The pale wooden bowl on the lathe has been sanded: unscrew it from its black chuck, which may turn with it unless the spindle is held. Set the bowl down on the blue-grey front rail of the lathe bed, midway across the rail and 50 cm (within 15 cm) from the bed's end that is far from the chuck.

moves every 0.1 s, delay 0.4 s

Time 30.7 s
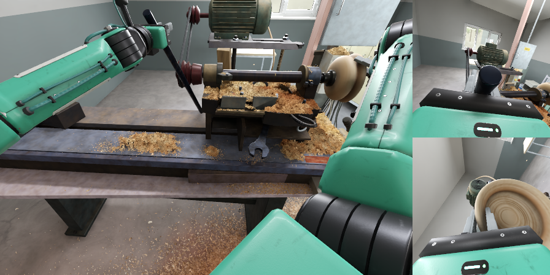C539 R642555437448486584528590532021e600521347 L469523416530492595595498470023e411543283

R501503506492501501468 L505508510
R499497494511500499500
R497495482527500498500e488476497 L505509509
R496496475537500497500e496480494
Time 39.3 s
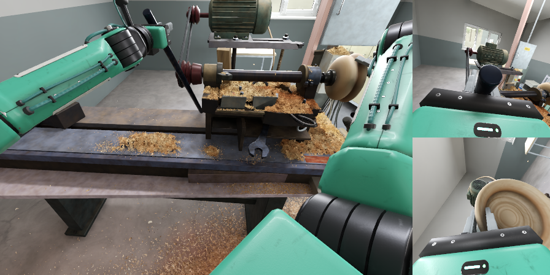C539 R642555436448482583528589537026e600522347 L469523416530492595595498469023e411543282

R503504510485501502460
R501501500501501500461 L504507509
R498496489519500498500
R496495478532499497500e491477496 L503508508
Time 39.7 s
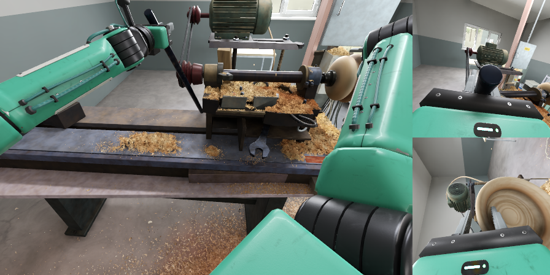C539 R643554447446526581524596485046e597525351 L470523416530492595595498469023e412543283

R496498473540499497500e502488492
R496501471542500497500 L504508509
R497502480529500498500
R497500494509499499525
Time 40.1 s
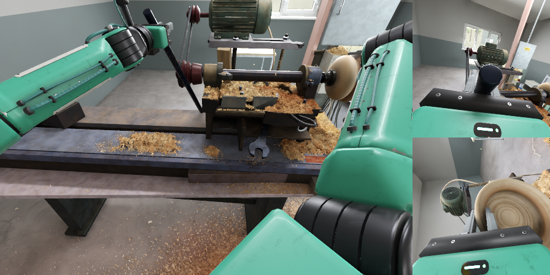C539 R643554447447526581523596485021e597524350 L470523416530492595595498470023e411543282

R498498510486499501500
R500497523466499503500
R503500527460500504500
R504505525464501503500 L503507509
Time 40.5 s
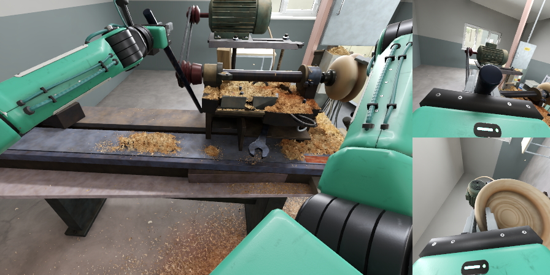C539 R643555436448482584528589537021e600522347 L469523416530492595595498469023e411543282

R504506521469501503460
R503504512482501502460
R501501502497500500468 L504507509
R498497490516499499500
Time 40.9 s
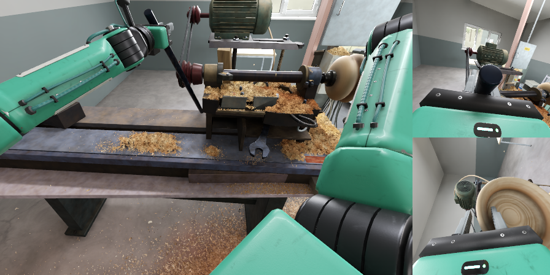C539 R643553444447513584524597500046e597522350 L470523416530492595595498469023e412543283

R497495480531500497500
R496497474538500497500 L504508508
R495501471542499497500
R496502478532499498500 L504507509
